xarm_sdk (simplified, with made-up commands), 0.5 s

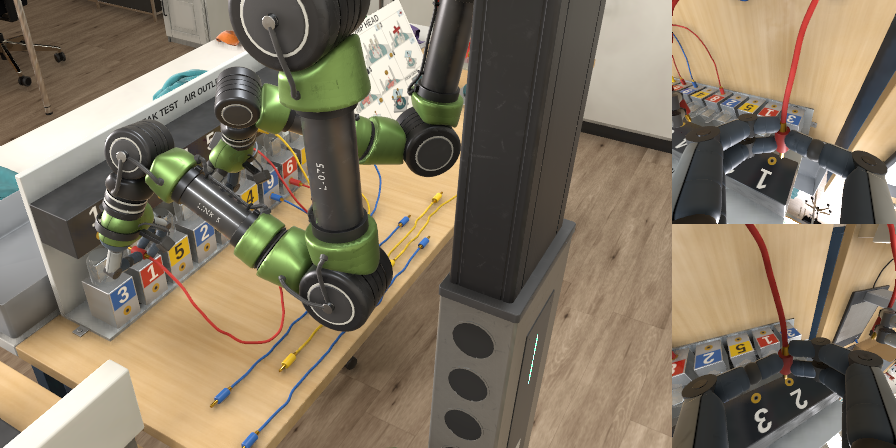R 416 77 251, 29 44 -85, -11 90 43, 5, tips 0 -9 126, 12 12 131, -12 13 131. L 412 239 253, 26 -35 -90, 8 94 -34, 4, tips 0 9 125, 12 -11 131, -12 -13 131. Base. Camera -361 840 971, 45 -68 -58, -85 -53 -2
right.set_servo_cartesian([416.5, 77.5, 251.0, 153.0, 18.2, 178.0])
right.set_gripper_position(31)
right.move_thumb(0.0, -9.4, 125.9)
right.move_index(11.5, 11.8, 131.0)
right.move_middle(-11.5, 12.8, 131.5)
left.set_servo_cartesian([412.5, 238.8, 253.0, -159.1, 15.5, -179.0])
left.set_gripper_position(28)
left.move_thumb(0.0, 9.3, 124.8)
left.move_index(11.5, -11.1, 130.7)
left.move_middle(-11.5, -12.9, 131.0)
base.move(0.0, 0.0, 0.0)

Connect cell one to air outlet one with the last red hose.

right.set_servo_cartesian([471.6, 88.1, 147.7, 154.1, 15.7, 177.3])
right.set_gripper_position(0)
right.move_thumb(0.0, 9.6, 110.9)
right.move_index(11.5, -8.2, 118.0)
right.move_middle(-11.5, -8.2, 117.5)
left.set_servo_cartesian([480.5, 208.5, 232.1, -159.1, 17.5, -178.5])
left.set_gripper_position(0)
left.move_thumb(0.0, -10.5, 109.8)
left.move_index(11.5, 8.8, 116.6)
left.move_middle(-11.5, 8.3, 116.8)
base.move(0.0, 0.2, 0.0)
